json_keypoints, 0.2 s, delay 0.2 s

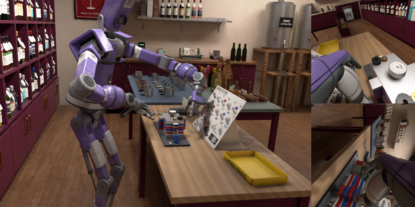R 324 -60 119, 75 33 -57, -41 91 -1, 39, tips 15 20 124, 24 74 125, 6 74 125, -10 41 66. L 521 30 142, -34 -15 -93, -40 92 0, 70, tips 15 12 123, 15 -103 124, 6 -44 75, -10 -40 66. Base. Camera 758 -1631 618, -24 94 -25, 96 26 4
{"right": {"points": [234.1, -99.3, 187.5, 335.9, -86.6, 118.7, 311.9, -32.7, 118.4], "thumb": [15.5, 19.9, 124.3], "index": [24.1, 73.8, 125.4], "middle": [6.4, 73.9, 125.2], "ring": [-9.8, 40.6, 65.5]}, "left": {"points": [562.6, 47.9, 252.9, 503.2, 71.5, 141.7, 539.6, -11.2, 141.5], "thumb": [14.5, 11.7, 123.1], "index": [15.1, -103.4, 124.4], "middle": [6.0, -43.7, 74.7], "ring": [-10.1, -40.5, 65.9]}, "base": [0.0, 0.0, 0.000]}

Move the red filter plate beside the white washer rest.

{"right": {"points": [234.1, -99.3, 187.5, 338.5, -92.3, 118.7, 309.3, -26.9, 118.3], "thumb": [14.4, 1.0, 125.4], "index": [20.0, 94.4, 126.5], "middle": [5.3, 50.5, 102.9], "ring": [-9.8, 40.6, 65.0]}, "left": {"points": [562.5, 47.9, 252.9, 503.4, 71.0, 141.7, 539.4, -10.8, 141.4], "thumb": [14.6, 11.7, 123.1], "index": [14.9, -105.4, 124.2], "middle": [6.1, -43.7, 74.5], "ring": [-10.1, -40.4, 66.0]}, "base": [-0.2, 0.0, 0.000]}
